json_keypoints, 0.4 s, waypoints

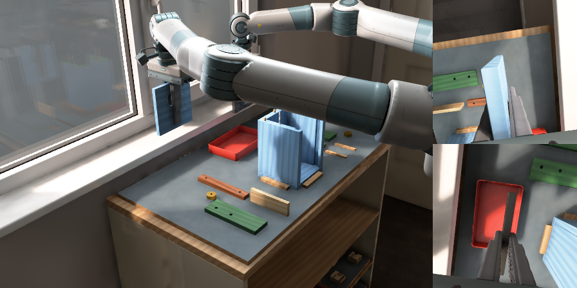R 782 -168 207, -2 1 -100, -100 7 2, 11. L 776 203 280, 0 0 -100, 99 -11 0, 11. Base. Camera -33 1121 816, 52 -72 -45, -82 -57 -4
{"right": {"points": [783.7, -169.1, 326.9, 797.2, -169.2, 206.7, 766.5, -167.1, 207.2]}, "left": {"points": [776.2, 203.5, 400.3, 791.7, 201.7, 280.3, 760.6, 205.0, 280.3]}, "base": [0.0, 0.0, 0.000]}

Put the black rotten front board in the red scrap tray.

{"right": {"points": [804.1, -175.0, 220.9, 813.6, -175.5, 100.9, 793.6, -174.4, 101.0]}, "left": {"points": [775.2, 203.0, 400.7, 785.2, 201.9, 280.7, 765.3, 203.9, 280.7]}, "base": [-0.4, 0.1, -0.001]}
